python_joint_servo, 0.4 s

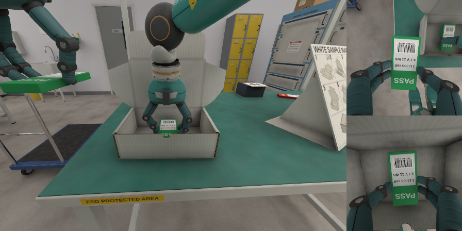R joints 111 28 -104 84 -85 60 -13, 506 14 49, 14 0 -99, 1 -100 0, 51, tips 0 -34 145, 12 34 146, -12 34 146. L joints 119 78 -96 123 -80 74 -23, 420 211 208, 13 0 -99, -1 -100 0, 51, tips 0 35 145, 12 -33 146, -12 -33 146. Torso joints 461. Base. Head 0 26. Camera 199 0 239, 90 0 -43, 0 -100 0
right.servo_j([1.931, 0.486, -1.817, 1.458, -1.487, 1.050, -0.224])
right.gripper.move(0.051)
right.move_thumb(0.000, -0.034, 0.145)
right.move_index(0.012, 0.034, 0.146)
right.move_middle(-0.012, 0.034, 0.146)
left.servo_j([2.072, 1.367, -1.670, 2.155, -1.394, 1.296, -0.403])
left.gripper.move(0.051)
left.move_thumb(0.000, 0.035, 0.145)
left.move_index(0.012, -0.033, 0.146)
left.move_middle(-0.012, -0.033, 0.146)
torso.move(0.461)
base.move(0.000, 0.000, 0.000)
head.move(-0.001, 0.450)

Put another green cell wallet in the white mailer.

right.servo_j([1.883, 0.454, -1.840, 1.427, -1.531, 1.012, -0.210])
right.gripper.move(0.036)
right.move_thumb(0.000, -0.017, 0.141)
right.move_index(0.012, 0.019, 0.143)
right.move_middle(-0.012, 0.022, 0.144)
left.gripper.move(0.036)
left.move_thumb(0.000, 0.019, 0.142)
left.move_index(0.012, -0.017, 0.142)
left.move_middle(-0.012, -0.021, 0.144)
